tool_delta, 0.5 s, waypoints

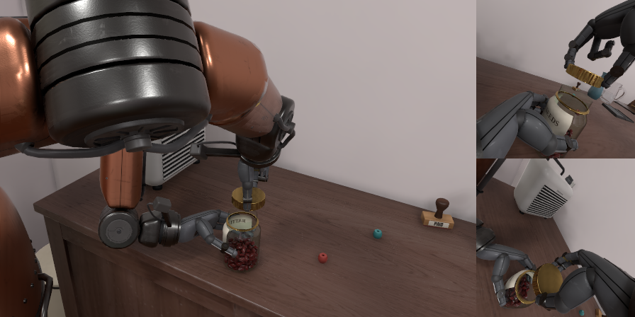R 31 383 606, -1 100 0, 9 1 100, 49, tips 13 9 104, 21 71 105, 5 71 105, -8 37 47. L 21 478 601, 86 27 -43, -44 0 -90, 59, tips 13 -5 105, 18 -76 105, 4 -76 105, -11 -77 102. Camera 527, 2 46 89, 100 -4 0

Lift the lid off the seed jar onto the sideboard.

R466551499500499567485t504545483i497475495m500477493r500500500 L500500500500500500485t505449482i499532495m500519497r500507500
